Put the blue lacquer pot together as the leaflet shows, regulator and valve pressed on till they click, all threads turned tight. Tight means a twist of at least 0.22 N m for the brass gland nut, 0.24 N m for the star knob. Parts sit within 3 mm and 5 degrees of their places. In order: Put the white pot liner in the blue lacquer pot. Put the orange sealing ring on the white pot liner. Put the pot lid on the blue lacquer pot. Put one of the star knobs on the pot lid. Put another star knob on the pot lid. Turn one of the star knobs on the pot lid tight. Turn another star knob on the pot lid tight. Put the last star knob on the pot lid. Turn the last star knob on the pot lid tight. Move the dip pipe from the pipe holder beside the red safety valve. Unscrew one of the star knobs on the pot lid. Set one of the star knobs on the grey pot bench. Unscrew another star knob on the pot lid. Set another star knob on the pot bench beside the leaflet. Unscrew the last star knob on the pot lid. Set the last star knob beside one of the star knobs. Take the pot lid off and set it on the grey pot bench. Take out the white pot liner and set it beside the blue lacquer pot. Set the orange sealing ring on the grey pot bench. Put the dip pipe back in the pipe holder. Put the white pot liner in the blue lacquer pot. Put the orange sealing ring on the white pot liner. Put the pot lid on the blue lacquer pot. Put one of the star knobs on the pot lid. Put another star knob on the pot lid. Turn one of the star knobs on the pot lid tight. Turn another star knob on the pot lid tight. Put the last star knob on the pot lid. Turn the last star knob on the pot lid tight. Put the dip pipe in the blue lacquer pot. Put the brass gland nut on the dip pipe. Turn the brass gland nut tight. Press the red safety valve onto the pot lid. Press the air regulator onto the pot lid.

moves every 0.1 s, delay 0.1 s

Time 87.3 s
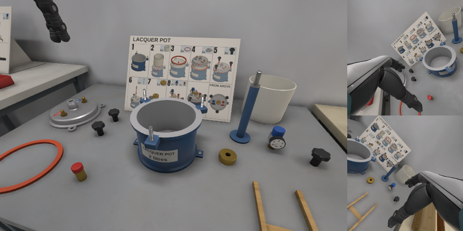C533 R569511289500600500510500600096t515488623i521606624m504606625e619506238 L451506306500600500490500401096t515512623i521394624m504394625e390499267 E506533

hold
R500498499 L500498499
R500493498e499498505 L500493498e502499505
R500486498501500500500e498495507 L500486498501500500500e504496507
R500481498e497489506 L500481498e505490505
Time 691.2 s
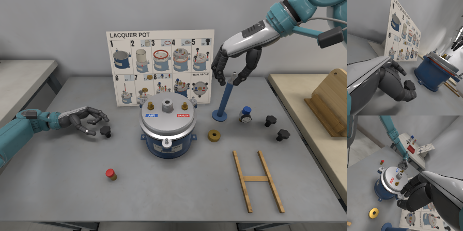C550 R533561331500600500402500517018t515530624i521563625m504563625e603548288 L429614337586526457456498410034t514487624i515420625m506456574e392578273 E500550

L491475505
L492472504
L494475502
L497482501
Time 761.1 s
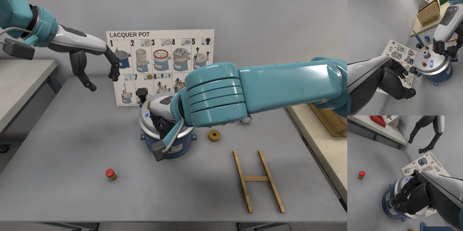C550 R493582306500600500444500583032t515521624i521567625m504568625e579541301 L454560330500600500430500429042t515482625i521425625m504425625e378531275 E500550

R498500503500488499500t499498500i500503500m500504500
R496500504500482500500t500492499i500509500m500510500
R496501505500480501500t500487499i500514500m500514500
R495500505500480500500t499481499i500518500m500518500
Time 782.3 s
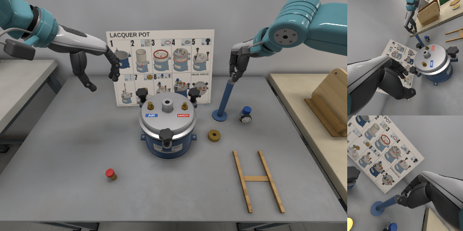C550 R548577358500600500483500598000t515536625i516560626m506544574e606525285 L454561331500600500430500429042t515482625i521425625m504425625e378531275 E500550

Rt502514494i503484494
Rt502515494i503484494m500500497
Rm500500497
R500499500m500500497
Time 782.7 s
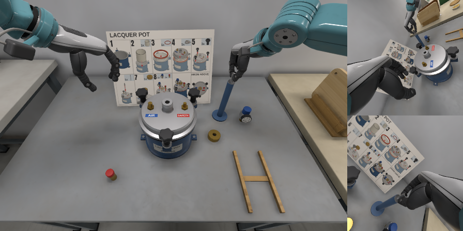C550 R548577358500600500483500598000t515537624i516558625m506544570e606525285 L454561331500600500430500429042t515482625i521425625m504425625e378531275 E500550

R500495500m500500497
R500490500m500500497
R500488500
R499487500m500500497
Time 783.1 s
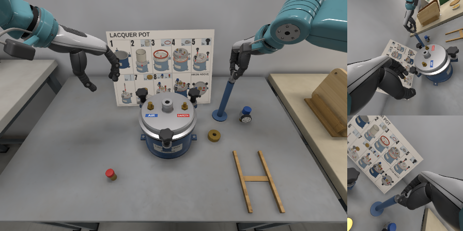C550 R548574358500600500483500598000t515537624i516558625m507544567e606524285 L454560331500600500430500429042t515482625i521425625m504425625e378531275 E500550

R499487501
R500489501m500500497
R500493500
hold
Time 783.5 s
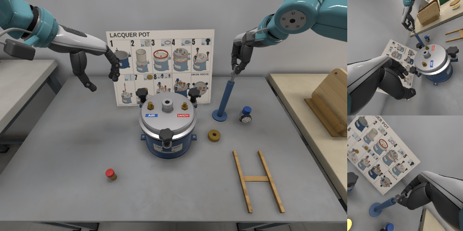C550 R548570358500600500483500598000t515537624i516558625m507544564e606522285 L454561331500600500430500429042t515482625i521425625m504425625e378531275 E500550

Rm500501499
hold
R500499500
R500494500
R500488500e500493498
R500480500e499490498
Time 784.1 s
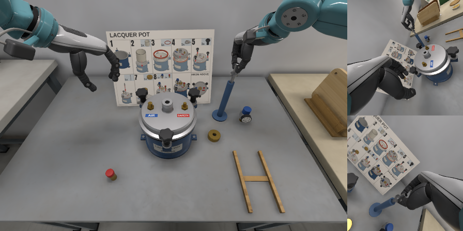C550 R547568358500600500483500598000t515537624i516558625m507545563e606521285 L454561330500600500430500429042t515482625i521425625m504425625e378531275 E500550

R500475500e498488498
R500471500e497488499
R500469500e496486498
R500468500
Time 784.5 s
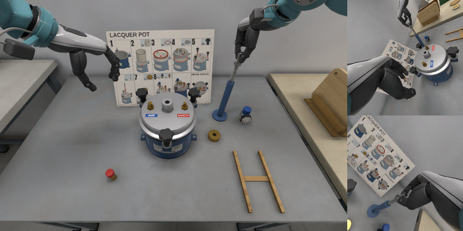C550 R548556359500600500483500598000t515537624i516558625m507545563e604516284 L454561331500600500430500429042t515482625i521425625m504425625e378531275 E500550

R500468500
R500469500
R500469500
R500468500
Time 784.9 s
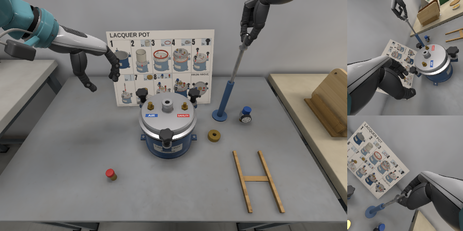C550 R548544359500600500483500598000t515537624i516558625m507545563e602511284 L454561331500600500430500429042t515482625i521425625m504425625e378531275 E500550

R499468500
R499469499e490485500
R497470498500499500500e491485498
R489476495500497500500e491488499
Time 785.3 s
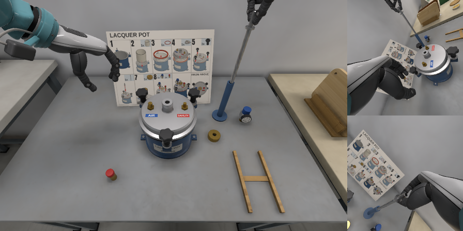C550 R547529358500600500482501598000t515537624i516558625m507545563e598505284 L454560330500600500430500429042t515482625i521425625m504425625e378531275 E500550

R479484490500495500500e491490500
R473493486500494500500
R469498484500493500500
R468500484500493500500
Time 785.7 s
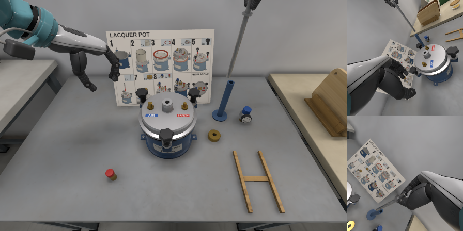C550 R536525353500600500474500596000t515537624i516558625m507545563e595502284 L454560330500600500430500429042t515482625i521425625m504425625e378531275 E500550

R468500484500493500500
R468500484500492501500
R468500484500492501500
R468500484500493500500
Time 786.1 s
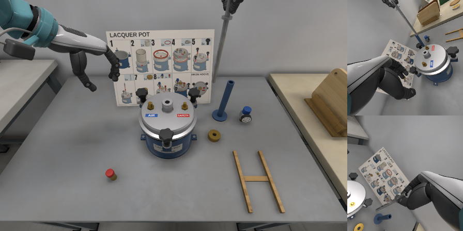C550 R523525346500600500463500593000t515537624i516558625m507545563e590501286 L454560330500600500430500429042t515482625i521425625m504425625e378531275 E500550

R468500483499493500500e486493503
R468500483499492500500e486493502
R468499484500492500500
R468500485500493500500
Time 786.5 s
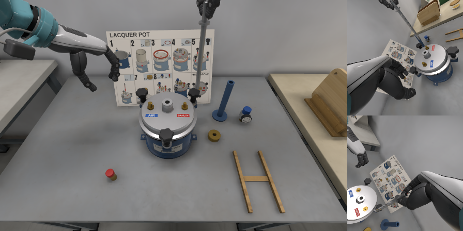C550 R511525340500600499454501589000t515537624i516558625m507545563e584498288 L454560330500600500430500429042t515482625i521425625m504425625e378531275 E500550

R469500484500493501500
R472500485500493501500
R475500487500494500500
R481502491500496500500
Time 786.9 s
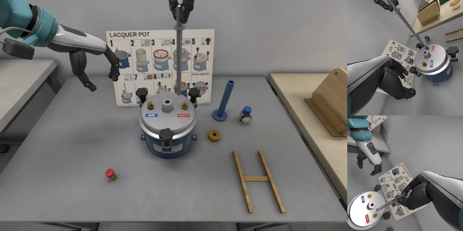C550 R497525333500600500445500583000t515537624i516558625m507545563e577497290 L454560330500600500430500429042t515482625i521425625m504425625e378531275 E500550

R487504494500497500500
R493506496
R497506498
R500505500
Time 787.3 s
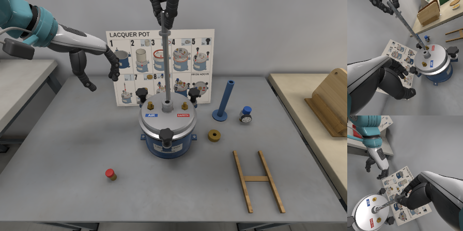C550 R493527331501600500443501582000t515537624i516558625m507545563e575497290 L454560330500600500430500429042t515482625i521425625m504425625e378531275 E500550

R500502500
hold
R500499500
hold
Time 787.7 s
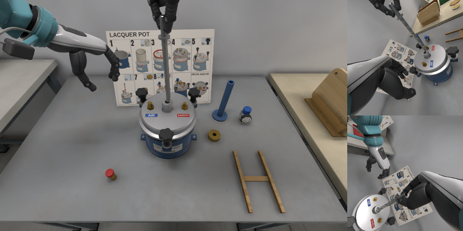C550 R493528331500600500443500582000t515537624i516558625m507545563e575498291 L454560330500600500430500429042t515482625i521425625m504425625e378531275 E500550

hold
Rt503514495
hold
hold
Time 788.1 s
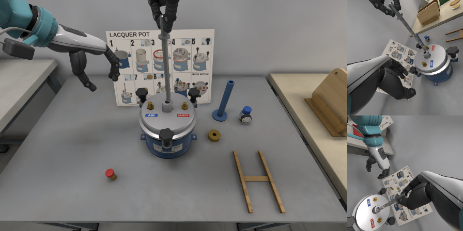C550 R493528331500600500443500582000t516537624i516558625m507545563e575498291 L454560330500600500430500429042t515482625i521425625m504425625e378531275 E500550

hold
hold
R500501501
R499501502
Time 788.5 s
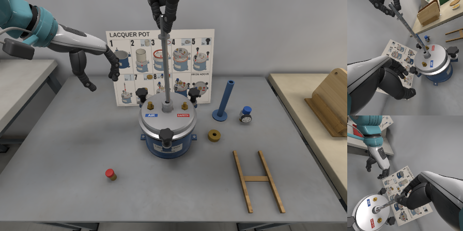C550 R493528331500600500443500582000t516537624i516558625m507545563e575498291 L454560330500600500430500429042t515482625i521425625m504425625e378531275 E500550

R499501502
R499501502
R499502502e500498499
hold
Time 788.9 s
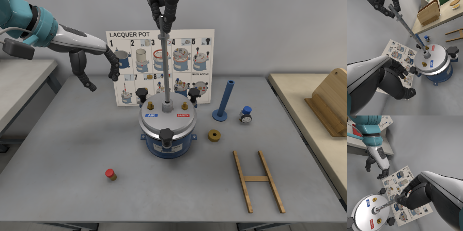C550 R493529332500600500443501582000t516537624i516558625m507545563e575498291 L454560330500600500430500429042t515482625i521425625m504425625e378531275 E500550

R499501501
R499502501
hold
R500500501
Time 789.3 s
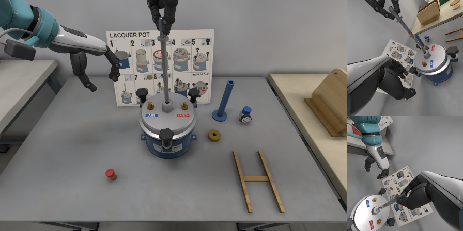C550 R493529333500600500443500582000t516537624i516558625m507545563e575498291 L454561331500600500430500429042t515482625i521425625m504425625e378531275 E500550

Rt501514496
R500500500
hold
hold
